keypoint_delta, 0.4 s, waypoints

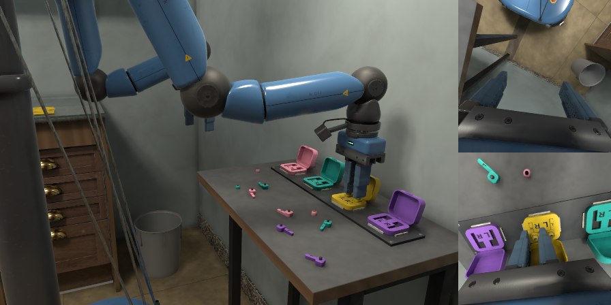R 275 313 753, 0 100 0, -37 0 93, 18. L -92 263 1158, 0 100 0, -66 0 75, 94. Base. Camera 358, 0 29 96, 100 -1 0

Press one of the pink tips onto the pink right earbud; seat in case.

R425507475476500493527500505 L500500499501499502499500501 B500500500
